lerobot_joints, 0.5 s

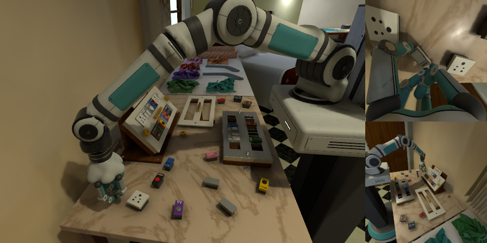R joints -26 62 64 0 54 -99, 676 297 813, 0 0 -100, -57 82 0, 41, tips 0 -54 146, -20 7 91, 9 13 148, -10 13 147, 14 4 117. Torso joints 669. Base. Camera 378 646 1294, 17 -84 -51, -98 -17 -5
{"j1.pos": -25.6, "j2.pos": 61.7, "j3.pos": 63.9, "j4.pos": 0.0, "j5.pos": 54.3, "j6.pos": -99.3, "grip.pos": 26, "thumb_x.pos": 0.0, "thumb_y.pos": -53.5, "thumb_z.pos": 146.3, "index_x.pos": -20.1, "index_y.pos": 7.3, "index_z.pos": 90.5, "middle_x.pos": 9.5, "middle_y.pos": 12.9, "middle_z.pos": 147.5, "ring_x.pos": -9.6, "ring_y.pos": 12.9, "ring_z.pos": 147.0, "little_x.pos": 14.0, "little_y.pos": 4.2, "little_z.pos": 116.9, "t1.pos": 669.1, "forward.pos": 0.0, "left.pos": 0.0, "turn_left.pos": 0.0}

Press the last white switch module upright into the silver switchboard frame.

{"j1.pos": -25.6, "j2.pos": 61.6, "j3.pos": 63.9, "j4.pos": 0.0, "j5.pos": 54.3, "j6.pos": -99.3, "grip.pos": 21, "thumb_x.pos": 0.0, "thumb_y.pos": -44.5, "thumb_z.pos": 146.4, "index_x.pos": -19.6, "index_y.pos": 6.7, "index_z.pos": 92.8, "middle_x.pos": 8.4, "middle_y.pos": 11.5, "middle_z.pos": 146.7, "ring_x.pos": -9.3, "ring_y.pos": 12.1, "ring_z.pos": 147.3, "little_x.pos": 16.1, "little_y.pos": 5.2, "little_z.pos": 113.9, "t1.pos": 669.1, "forward.pos": 0.0, "left.pos": 0.0, "turn_left.pos": 0.0}
